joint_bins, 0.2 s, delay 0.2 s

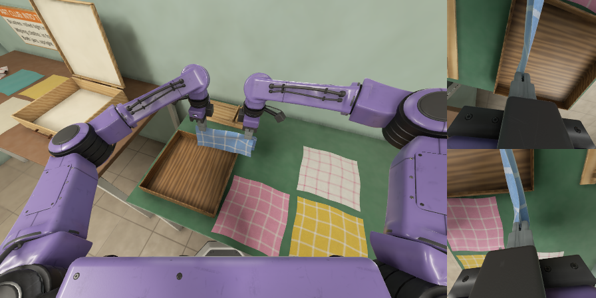R joints 110 27 66 90 -45 -90 7, 530 -96 192, 0 1 -100, 97 -23 0, 2. L joints 84 22 100 76 -57 -119 -10, 572 83 193, 0 1 -100, -97 23 0, 2. Torso joints 758. Base. Head 0 55. Camera 122 -1 683, 57 0 -82, 0 -100 0

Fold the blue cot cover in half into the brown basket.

122 108 130 104 131 127 132 10 126 129 133 111 123 127 104 10 128 128 128 128 128 128
